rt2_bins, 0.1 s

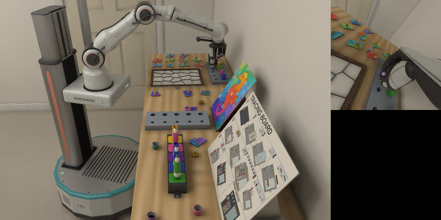R 648 402 48, -1 4 -100, -15 99 4, 29, tips 22 42 176, 34 92 178, 9 92 178, -14 57 94, -30 55 85. Base. Camera 869 -1342 766, -25 82 -52, 96 28 -2

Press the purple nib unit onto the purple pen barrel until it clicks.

0 128 128 128 128 128 128 200 128 128 128 128 128 128 128 128 128 128 128 128 128 128 128 128 128 128
